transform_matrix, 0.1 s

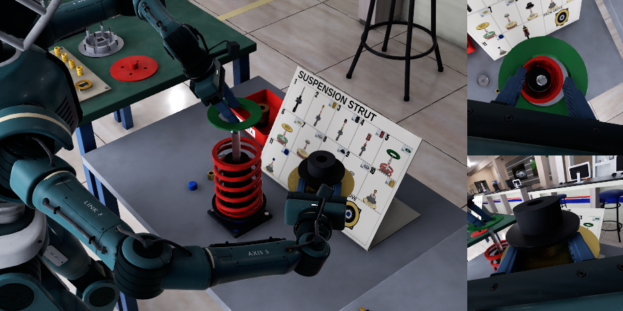R 590 -300 1084, 47 88 0, 88 -47 0, 54. L 499 0 1069, 47 -15 -87, -31 -95 -1, 56. Base. Camera 148 -1304 2022, 20 75 -63, 96 -29 -4
right matrix: -0.004 0.883 0.470 0.590 -0.002 -0.470 0.883 -0.300 1.000 0.003 0.004 1.084; gripper: 0.054
left matrix: 0.823 -0.314 0.474 0.499 -0.278 -0.949 -0.147 0.000 0.496 -0.011 -0.868 1.069; gripper: 0.056
base: 0.000 0.000 0.000

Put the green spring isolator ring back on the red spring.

right matrix: -0.008 0.883 0.470 0.590 -0.006 -0.470 0.883 -0.299 1.000 0.004 0.009 1.086; gripper: 0.042
left matrix: 0.822 -0.314 0.476 0.501 -0.277 -0.949 -0.149 0.001 0.498 -0.010 -0.867 1.036; gripper: 0.062
